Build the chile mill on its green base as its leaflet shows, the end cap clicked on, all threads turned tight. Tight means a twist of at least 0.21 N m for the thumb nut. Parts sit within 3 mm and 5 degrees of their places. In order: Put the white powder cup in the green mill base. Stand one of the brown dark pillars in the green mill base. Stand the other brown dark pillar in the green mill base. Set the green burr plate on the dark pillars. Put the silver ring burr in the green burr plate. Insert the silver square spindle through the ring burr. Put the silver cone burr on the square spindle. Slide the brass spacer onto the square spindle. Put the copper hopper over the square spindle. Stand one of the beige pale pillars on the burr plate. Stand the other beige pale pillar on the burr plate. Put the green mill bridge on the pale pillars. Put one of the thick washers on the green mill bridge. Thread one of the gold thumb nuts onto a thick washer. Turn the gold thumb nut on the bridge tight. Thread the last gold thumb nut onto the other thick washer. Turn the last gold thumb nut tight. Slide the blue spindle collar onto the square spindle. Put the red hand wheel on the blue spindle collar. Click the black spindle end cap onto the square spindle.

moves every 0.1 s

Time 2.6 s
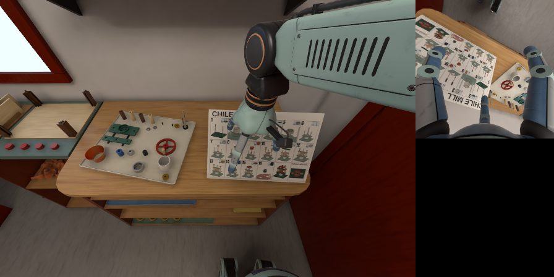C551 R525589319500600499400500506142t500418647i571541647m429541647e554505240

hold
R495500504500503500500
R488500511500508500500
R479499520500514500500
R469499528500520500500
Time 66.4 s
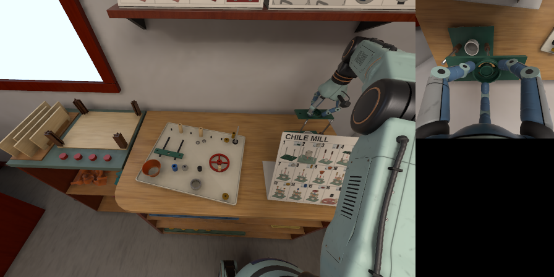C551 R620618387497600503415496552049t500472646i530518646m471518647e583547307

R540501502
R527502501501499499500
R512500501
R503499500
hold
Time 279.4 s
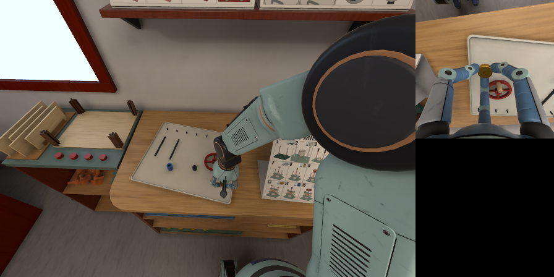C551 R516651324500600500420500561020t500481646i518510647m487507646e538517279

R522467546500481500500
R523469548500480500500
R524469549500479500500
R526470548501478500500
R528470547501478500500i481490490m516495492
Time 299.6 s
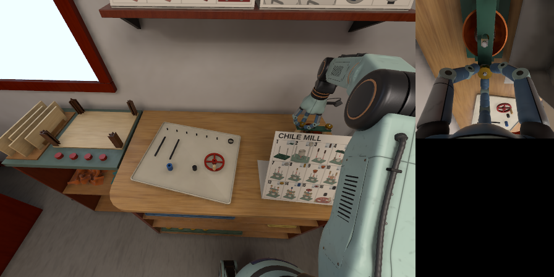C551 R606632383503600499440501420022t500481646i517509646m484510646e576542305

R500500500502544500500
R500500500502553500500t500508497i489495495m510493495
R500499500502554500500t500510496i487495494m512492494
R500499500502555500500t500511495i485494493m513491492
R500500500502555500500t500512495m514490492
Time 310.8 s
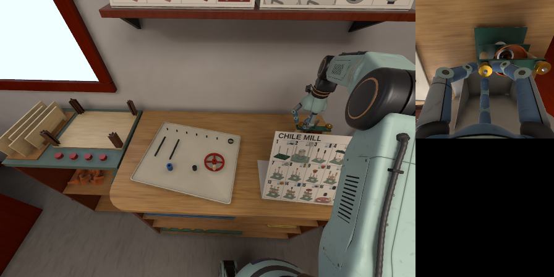C551 R606630383504600499587497451032t500476647i521512647m480512646e576541305

R500500500498446500500m499500500
R500500500498446500500
R500500500497445500500i500501500
R500500500497446500500
R500500500498446501500
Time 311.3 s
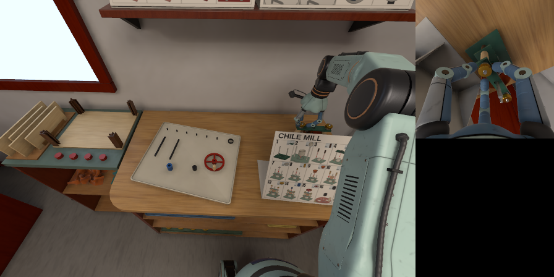C551 R606630383504600499592497540033t500476647i521512647m479512646e576541305

R500500500498445501500
R500500500498446500500
R500500500498446500500
R500500500498445500500
R500500500498446500500
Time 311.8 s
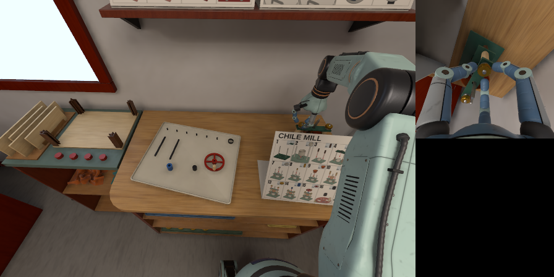C551 R606630383503600499513500599033t500476647i521513647m479512646e576541305

R500500500498446500500
R500500500498445500500
R500500500498445500500
R500500500498445500500
R500500500498446500500
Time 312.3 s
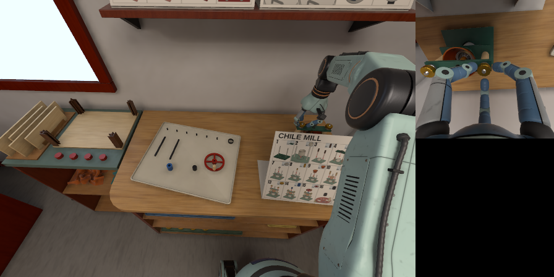C551 R606630383503600499416503554033t500476647i521513647m479512646e576541305

R500500500498446500500
R500500500498446500500
R500502500498446500500
R501506500498445500500
R501507500498458500500
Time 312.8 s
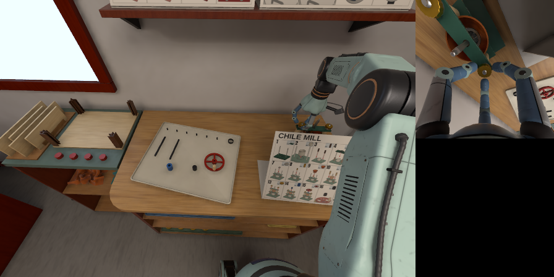C551 R606632383503600499409502458033t500476647i521513647m479512646e576541305

R501504500499480500500
hold
hold
Rt500505500i496497500m504498500
hold
Rt500505500i496497500m504498500
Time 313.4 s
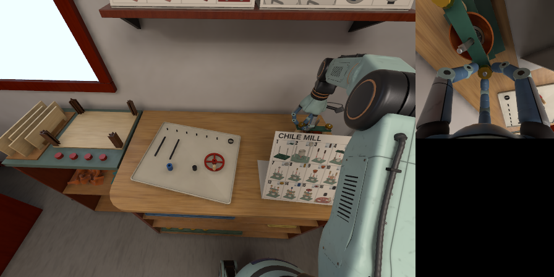C551 R607632383503600499414502449027t500479647i519511647m481511646e576542306

Rt500501500i495497500m504498500
Ri499500500m504498500
Rt500505498i495497497m504497498
Rt500514494i485491491m514492492
Rt500518492i480488488m518489489
R500500500500503500500t500516492i481489489
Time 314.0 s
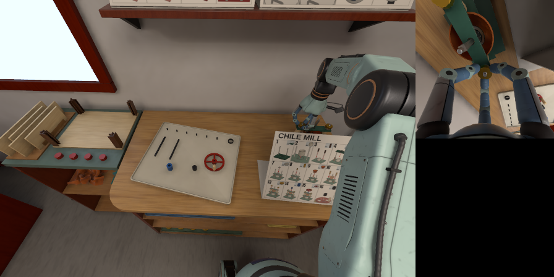C551 R607632383503600499414502450021t500481647i516509646m484509646e576542306

R499500500501522500500
R499500500502543500500
R499500500502552500500t500516492i479490488m518488488
R499500500502553500500t500518491i476489487m520486487
R499500500502554500500t500520489i474488484m522485484
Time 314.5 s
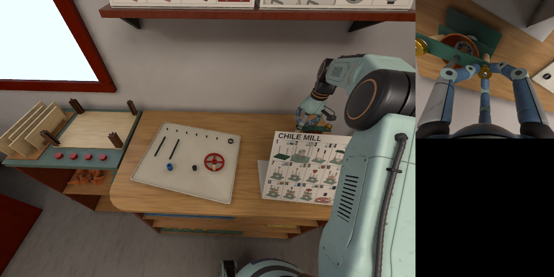C551 R606633383503600499405503530020t500482646i516508646m485510646e576542305

R500500500502554500500t500521489i473488484m523484484
R500500500502554500500
R500499500502554500500
R500499501502554500500
R500500501502554500500
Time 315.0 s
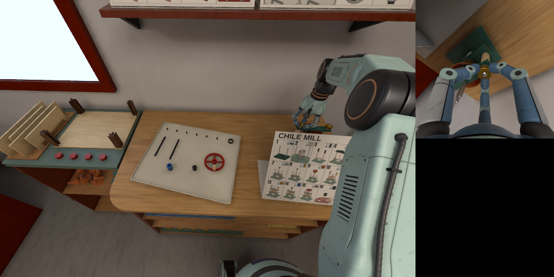C551 R606633383503600499476502597020t500482646i516508646m484509646e576542305

R500500500502554500500
R500499500502550500500
R500499500501532500500i474489484m524484483
hold
hold
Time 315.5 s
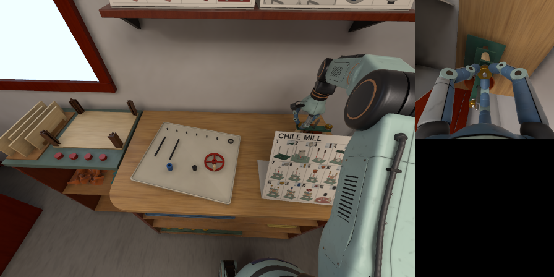C551 R606633382503600499533500594020t500482646i516508646m484510646e576542306

hold
Ri473490484m524483482
hold
hold
hold
R501498500501519499500
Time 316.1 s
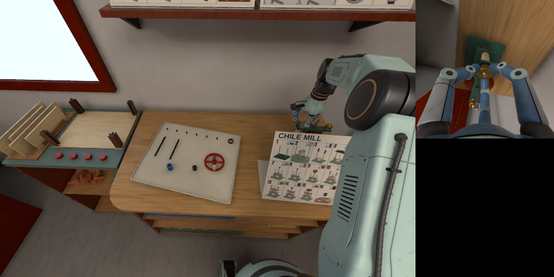C551 R606633382503600499536500593020t500482646i516508646m484510646e576542305

R501498500502537499500
R501499500502543500500
R501499500501541500500
R501498500501526500500i473491484m524482482
hold
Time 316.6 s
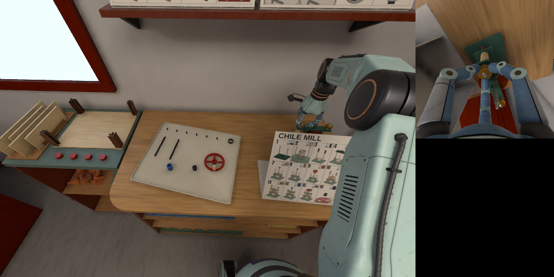C551 R606633383503600499584498554020t500482646i516507646m485511646e576542305

Ri472493484m523480482
R500499499500500499500
Ri471494484
hold
R501498499500503500500
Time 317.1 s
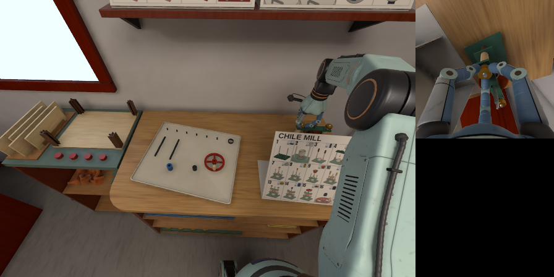C551 R606633382503600499584498554020t500483646i516507646m485511646e576542305

R501498499501518500500
R501499499501533500500i471494484m522479482
R501498499501540500500
R501498499501539500500i470495483
R501499499501526499500
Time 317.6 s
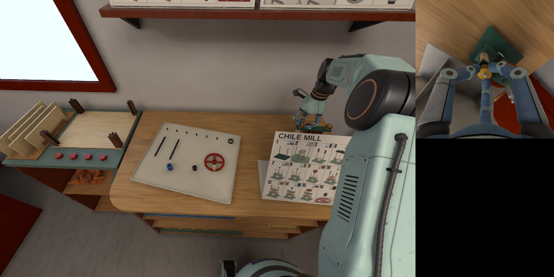C551 R606633383503600499600497498020t500483646i517506646m486512646e576542305

Rt500519490i469498484m521476481
hold
R501498499500501500500
R500498499500504500500i469500484m520474482
R500498499501520500500
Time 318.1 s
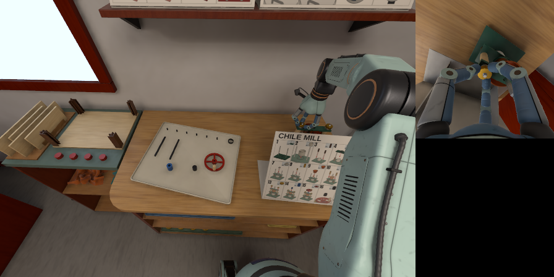C551 R606633383503600499599497489020t500483646i517506646m486512646e576542305

R501498499501534500500
R501499498501526500500t501519490i468501484m519473481
R500499498
Rt501521489i476491486m517472481
Ri484486489
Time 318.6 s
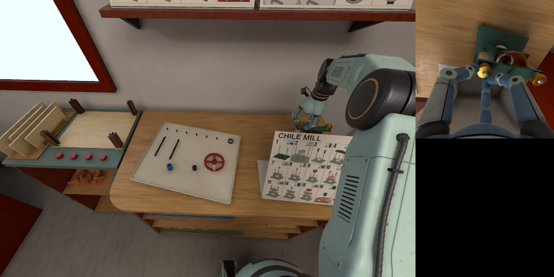C551 R606632382503600500592497461017t500481646i494514638m486507645e576541305

Rt500517492i498493498m516481486
Rt500504498i506501504m507504498
Rt500495501i509505505m495517508
Rt500493501i511506505m492518508
Rt500492501i512506505m492517507
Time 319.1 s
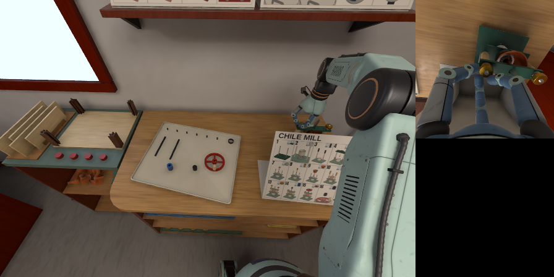C551 R606632383503600500592497461020t500479646i497518639m485496642e576541305

Rt500493500i521506506m489520505
Rt500495500i526501507m489521505
Ri520497505m493513502
R499498500i510495503m498503501
R499494500i503495501m501497500
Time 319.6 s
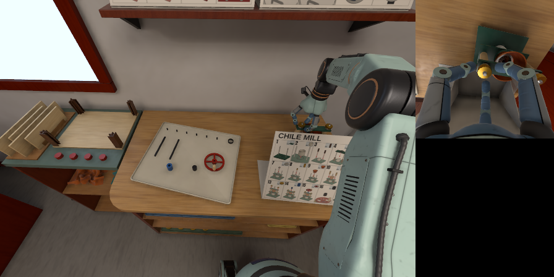C551 R606632382503600500592497461041t500473646i523517647m475517647e576541305

R500490500m502496500
R501492500
R500497500i500499500
hold
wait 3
R500501500
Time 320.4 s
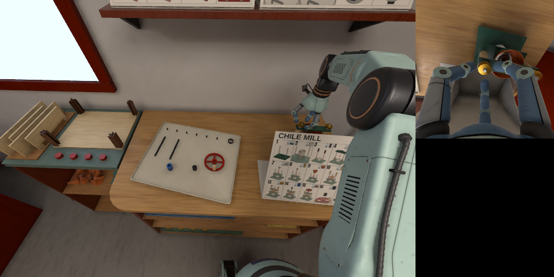C551 R606629383503600500592497461038t500473646i523514647m477514647e576540305

hold
hold
hold
R500504500t500502500i497498499m504497499
R500507500499498500500t500509497i488493495m512493495
R500504500499483500500t500504499i495497498m505497498
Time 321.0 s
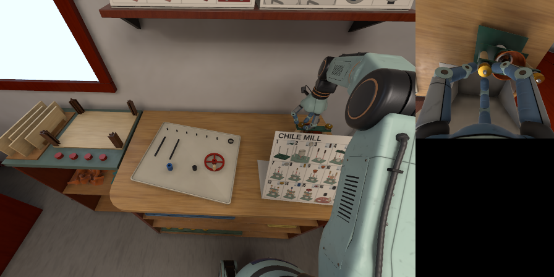C551 R606631382503600499592497462030t500476646i520512645m481511646e576541305

R499498501499467500500t500510496i488492494m512493494
R499496500499461500500t500496502i505503503m495503503
R500499500499460500500i507503503
R501504500498460500500i508504504
R501508500498462500500i503502501m497502501
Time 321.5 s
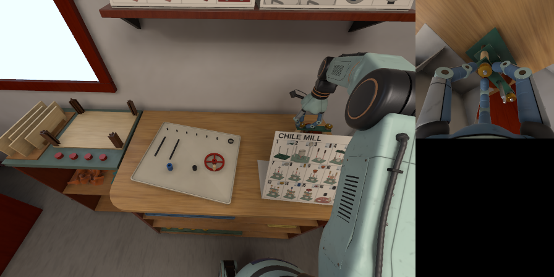C551 R607632382503600499593497537033t500475647i522512647m479512647e576541305

R501506500499476501500
hold
R500500500500499500500
hold
Rt500505500i496497500m505497500
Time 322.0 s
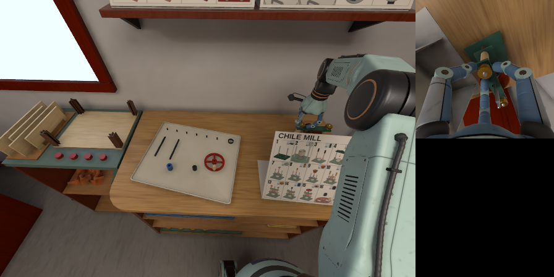C551 R607633383503600499586498550033t500475647i521513647m479512647e576542306

hold
Rt500505500i496497500m505497500
Rt500505500i495497500m505497500
Rt500501500i499500500m502499499
Rt500508496i489494495m512493494
Rt500516492i480488488m521488487
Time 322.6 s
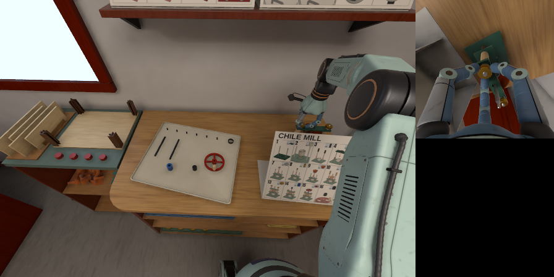C551 R607633382503600499586498550022t500481646i517510647m484510647e576542306

Rt500521488i474485482m527484481
R500500500500502500500t500518490i477487485m524486484
R500500500501515500500t500514493i483489490m518488489
R500499500501528500500
R500499500501533500500t500516492i479489488m519485487
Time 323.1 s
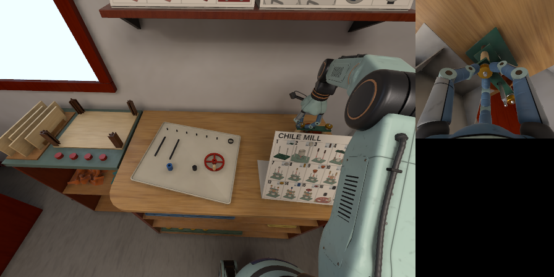C551 R607633382503600499597498525021t500482646i519506646m487511646e576542306

R499499501501532500500t500518491i474490485m520483486
R500499502501521500500t500520489i470491482m521482484
Ri468493482m519482485
Rm519480484
Ri470495483m521479483
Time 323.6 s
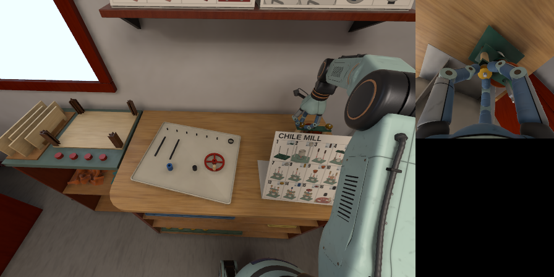C551 R607633382502600499600498501020t500482646i517504646m486511646e577542305

R500499500500503499500i471496484
R500499500501519499500
R501499500502535500500i471497484m521478483
R501499499502543500500i470499484m520476483
R501499499501541500500i470502484m518473482
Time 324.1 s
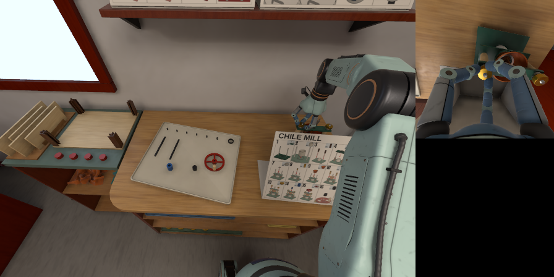C551 R606633383503600499587497452020t500483645i518499645m490516645e576542305

R501499499501526500500t501519490i469505485m516469482
Rt501519490i469508485m513466482
Rt501519490i472511488m513464482
Rt501519490i473513488
Rt501515493i479508492m512472487
Rt500505498i494501498m506492497
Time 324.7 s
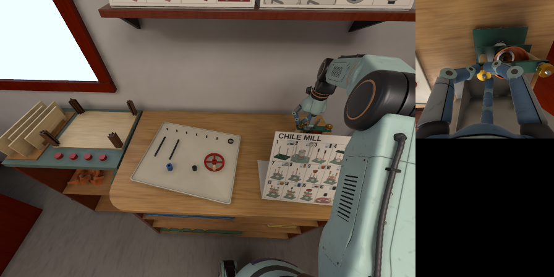C551 R607633383503600499579497439019t500483645i515497644m490517646e576542305

Rt500499500i501500500m499500500
Rt500497500i502502500m497501500
Rt500496500i503504500m494502500
Rt500492500i507512501m490501500
Rt500491500i509514502m490497501
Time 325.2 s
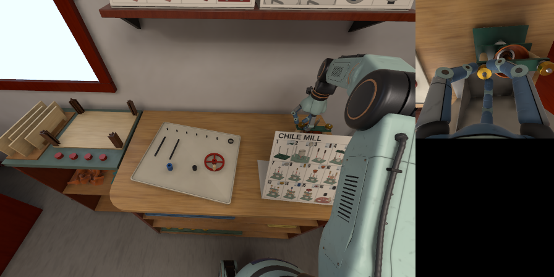C551 R607633383503600499579497439032t500475646i522503645m483519646e576542305

Rt500496501i509513502m492496501
R500499500i501509502m496496501
R500494500i498504501
R500490500i496501500
R500493500
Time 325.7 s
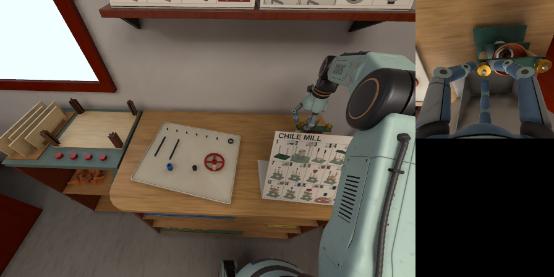C551 R607630383503600499579497439038t500473647i524513646m477514647e576541305

Ri499500500
Rm499499500
hold
Rt500501500m501499500
R499503500t500506498i493496498m508495497
R499506500500497500500t500502500i498499500m502499500
R499503500499479500500t500507498i491495497m509495497
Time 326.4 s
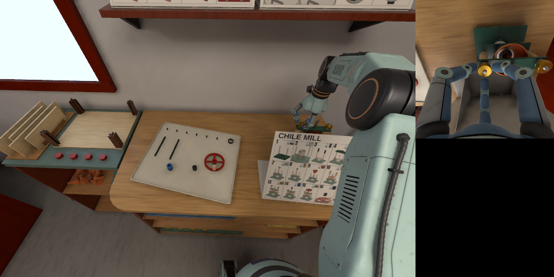C551 R606631383503600499580497440030t500477646i520512646m481511646e576541305

R500498500499459500500t500499501i501501501m498501501
R500497500499450500500
R500499500498448500500
R500504500498447500500
R501508500498452500500
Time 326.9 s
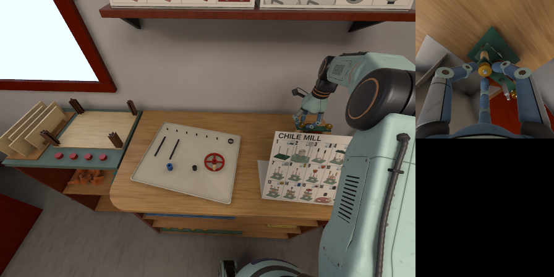C551 R606631383503600499597497525032t500476647i521512647m480512646e576541305

R501506500499470500500
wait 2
R500500500500500500500
hold
Rt500505500i496497500m504498500
hold
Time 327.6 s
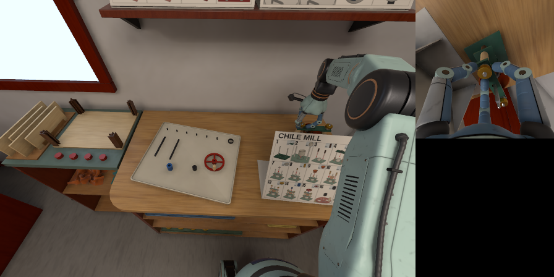C551 R607633383503600500587498550031t500477647i521512647m480512647e576542305

Rt500505500i496497500m504498500
Rt500506500i495498500m504498500
Rt500504498i495497498m505497498
Rt500512494i485491492m515491492
Rt500519489i476486484m524486484
Rt500521488i474485482m525485482
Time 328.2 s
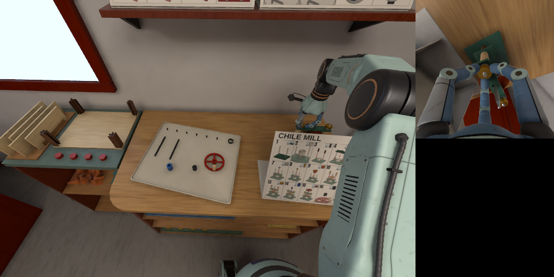C551 R607633382503600499587498550021t500482646i516509646m484510646e576542305

R500500500500502500500i475485483m524485484
R500499500500514500500t500520489
R500499500501528500500
R500499500501534500500i475486483m522483484
R500499501501533500500i473489483m520482484
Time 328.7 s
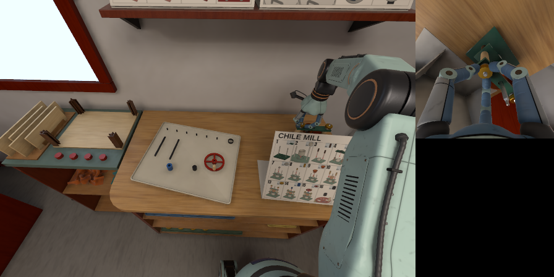C551 R607633382503600499598498518020t500482646i519506646m488512645e576542306

R500499502501520500500i470491483m518481485
R500499502501507500500i469494483m516482487
R501499502i468494482m517480486
R501499501500501499500i470495483
Ri471496484m520479484
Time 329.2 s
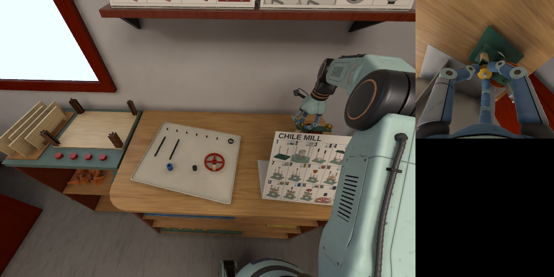C551 R607633383503600499600497500020t500482646i517504645m486512646e576542305

hold
R501500499501503500500i471497484m519478484
R501500499501518500500
R501499499501534500500
R501499499501542500500i470499484m518476484
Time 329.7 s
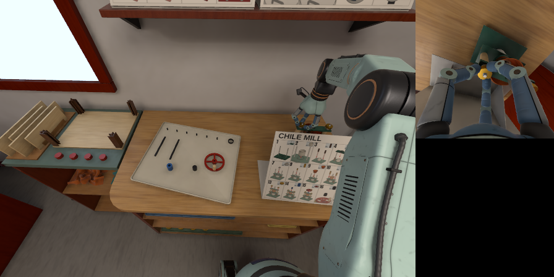C551 R607633383503600499597497475019t500483646i517502645m487513645e576542305

R501499499502541500500t501519490i469502484m517474484
R501499499501527500500t501520490i469506485m515471484
R501499498t501520489i470509485m513467483
Rt501519489i472511487m513466482
hold
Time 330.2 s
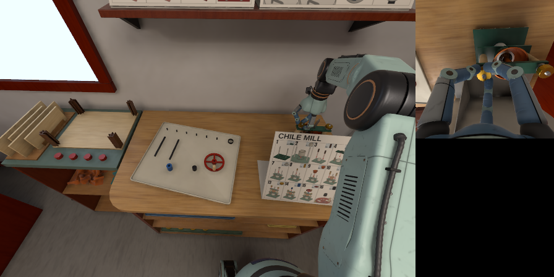C551 R607633383503600499580497440018t500483645i514498643m488517645e576542305

R499499496500504500500t501519489i474512488
R499499496501521500500t501519490
R499499496501536500500
R498499496501528500500
hold
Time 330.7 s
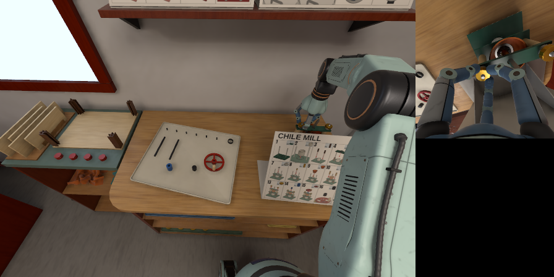C551 R607633383503600500555498417017t500482646i512506644m490516645e576542305

R496500497500503500500t501521489i476505489
Rt501521489
Rt501516492i482501492m510473488
Rt500505498i494500498m505493497
Rt500499500i501501500m499500500
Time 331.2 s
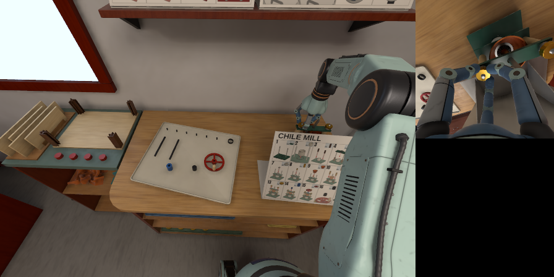C551 R607633383503600500554498416019t500481646i514505645m492518645e576542305

Rt500497500i502502500m496501500
R497500498t500495500i502504500m494501501
Rt500494500i504507500m490498501
Rt500496500i505508501m490496501
Ri505508501m492496501
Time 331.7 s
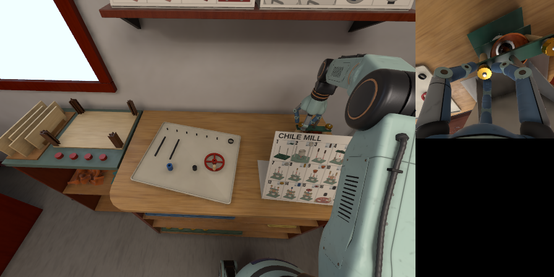C551 R607633383503600500553498415033t500475646i521512646m481516646e576542305

R500499500i503503501m496497501
R500494500i501500501m498498501
R500488500
R500486500
R500488500
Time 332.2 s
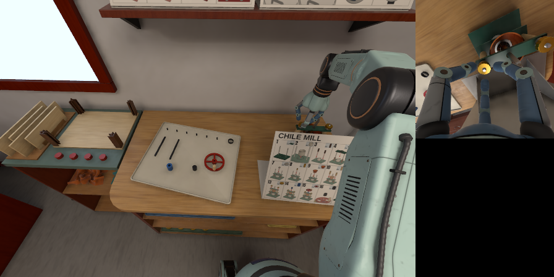C551 R607628383503600500553498415036t500474646i523513647m478513647e576540304

R500493500
hold
R500500500
hold
R499499500t500498500i501501500m498500500
R492495499
R482492498500498500500
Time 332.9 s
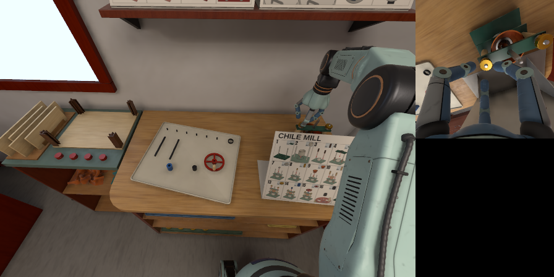C551 R604625382503600500553498415038t500473646i523514647m476513647e575539303

R467492497500496500500i501500500
R454495496499495501500
R445497495499494501500
R442500495500494501500
R441501495500494501500
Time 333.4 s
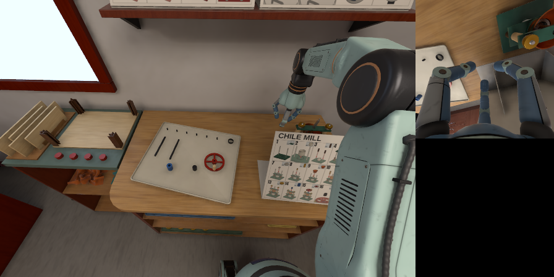C551 R577623380502600500562498421039t500473646i524514647m476513647e564531300

R440501494500493501500
R441503492500493501500
R442506491499494501500
R443509490500494501500
R443511489500494501500
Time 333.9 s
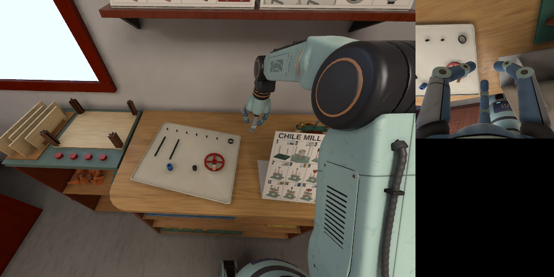C551 R545627375502600500571499430039t500473646i524514647m476513647e551527296

R443512487500494501500
R444514487500494501500
R445515486500493501500
R445517485500493501500
R446518484500494501500
